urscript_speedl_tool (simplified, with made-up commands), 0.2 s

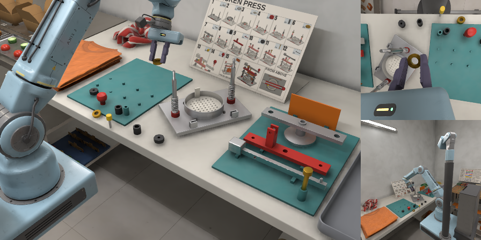R -92 539 1066, -23 82 -53, -92 1 40, 27. Base. Camera 1580, -1 59 81, 100 2 0

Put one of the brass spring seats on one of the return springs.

speedl(in_tool([0.058, -0.202, -0.041, 0.00, 0.00, 0.00]), a=5)
rq_move(255)
set_base([0.000, 0.000, 0.00])
